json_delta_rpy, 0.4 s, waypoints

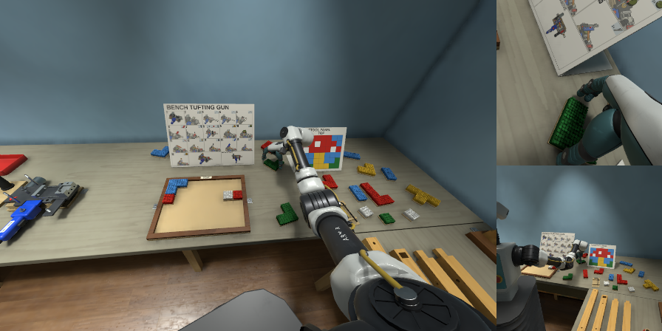R 627 -449 32, 0 0 -100, 93 37 0, 90, tips 15 -6 124, 24 99 125, 6 99 125, -10 40 66, -21 39 60. Base. Head -26 38. Camera 124 -42 600, 64 -34 -69, -43 -90 5

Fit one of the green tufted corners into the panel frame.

{"arm": {"position": {"x": 1.0, "y": 0.0, "z": -7.9}, "grip": 0.78, "thumb": {"thumb_x": 0.2, "thumb_y": 8.0, "thumb_z": 0.2}, "index": {"index_x": -0.1, "index_y": -8.3, "index_z": 0.1}, "middle": {"middle_x": -0.1, "middle_y": -8.7, "middle_z": 0.0}, "ring": {"ring_x": -0.1, "ring_y": -0.1, "ring_z": -0.7}, "little": {"little_x": 0.3, "little_y": 0.0, "little_z": 0.2}}}
